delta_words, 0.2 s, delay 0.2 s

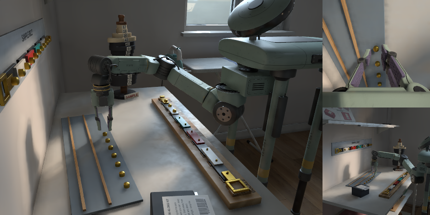R -221 460 965, 0 100 0, 96 0 28, 27. Base. Camera 514, 1 37 93, 100 -2 0

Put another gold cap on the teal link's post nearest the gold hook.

R down 21 away 1 tipaway 0 B500500500
